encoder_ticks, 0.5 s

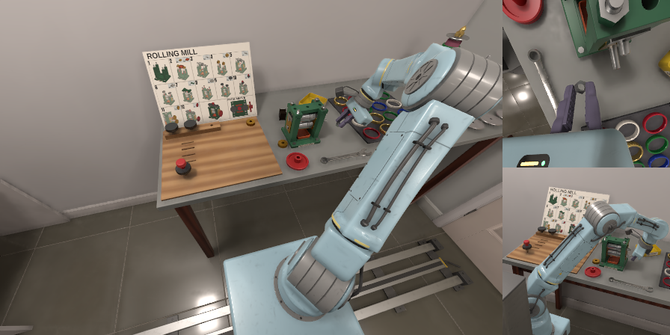R joints 57 36 23 84 -12 84 27, 504 -306 107, 15 41 -90, 99 -8 13, 16. Torso joints 375. Base. Camera 14 166 557, 61 -16 -78, -25 -97 0
2698,2461,2309,2999,1911,3002,2352,16,375,0,0,2048

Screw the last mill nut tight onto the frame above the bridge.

2795,2387,2458,3094,1854,2888,1951,0,375,0,0,2048
